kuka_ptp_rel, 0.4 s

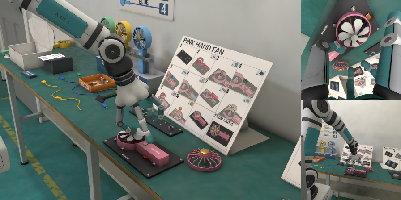R joints 24 8 119 0 32 -17, 537 -210 84, 32 -14 -94, 94 -9 33, 57, tips 0 -37 139, 110 -36 132, 21 29 138, -22 30 139, -110 -36 132. Torso joints 521. Base. Camera 63 -948 545, 51 76 -40, 83 -56 0

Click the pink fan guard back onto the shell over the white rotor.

PTP_REL {A1 2.35, A2 -1.98, A3 4.54, A4 0.38, A5 -16.67, A6 -2.56}
GRIP(91.6)
SET_thumb({thumb_x 0.0, thumb_y -14.3, thumb_z 3.7})
SET_middle({middle_x 9.8, middle_y 13.8, middle_z 5.1})
SET_ring({ring_x -8.5, ring_y 11.1, ring_z 3.6})
SET_little({little_x 1.1, little_y 1.0, little_z 0.9})
